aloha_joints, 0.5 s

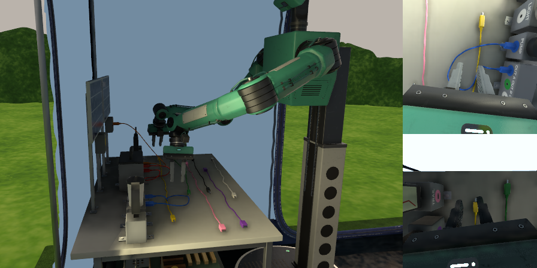R joints 30 24 -22 76 8 -98 90, 653 -405 89, 8 -37 -93, -98 -18 -1, 28. L joints 69 32 -98 85 -121 84 -32, 616 232 103, 7 32 -94, 100 -5 5, 28. Torso joints 800. Base. Camera 757 1374 509, -19 -96 -20, -98 19 2
[1.208, 0.563, -1.708, 1.492, -2.104, 1.472, -0.554, 0.25, 0.526, 0.415, -0.379, 1.332, 0.148, -1.709, 1.577, 0.25, 0.800, 0.000, 0.000, 0.000]

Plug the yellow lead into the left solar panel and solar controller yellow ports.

[1.188, 0.648, -1.717, 1.437, -2.045, 1.497, -0.489, 0.25, 0.525, 0.416, -0.380, 1.333, 0.147, -1.705, 1.575, 0.25, 0.800, 0.000, 0.000, 0.000]
